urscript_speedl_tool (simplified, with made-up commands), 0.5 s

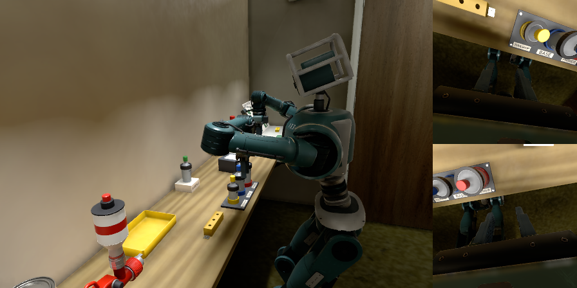R 205 363 1354, 0 100 0, 31 0 95, 40. L 98 423 1031, 0 100 0, 32 0 95, 40. Base. Camera 606, -1 28 96, 100 5 0

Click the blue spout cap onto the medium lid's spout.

halt
